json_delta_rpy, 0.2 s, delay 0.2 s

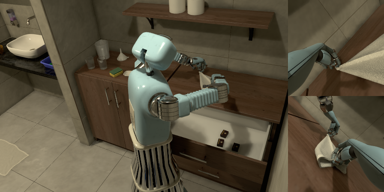R 558 305 195, 6 13 -99, 42 90 14, 0, tips 16 81 126, 25 92 127, 7 95 128, -11 90 122, -27 93 106. L 570 534 197, 9 4 -99, -92 -38 -10, 0, tips 14 -85 124, 24 -89 127, 6 -96 129, -11 -90 122, -27 -93 106. Camera -218 -1079 1314, 16 79 -60, 96 -27 -11

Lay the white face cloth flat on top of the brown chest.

{"right": {"position": {"x": -0.9, "y": -1.5, "z": 12.5}}}
